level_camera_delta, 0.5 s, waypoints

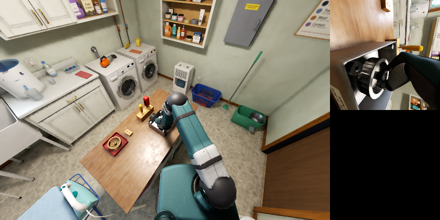R -29 878 574, 32 77 55, -91 9 40, 13, tips 15 26 124, 15 66 125, 6 44 74. Base. Camera 955, 0 78 63, 100 0 0

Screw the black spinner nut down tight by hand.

R502500503455563537487t501512498i502487497m500500495 B500500500
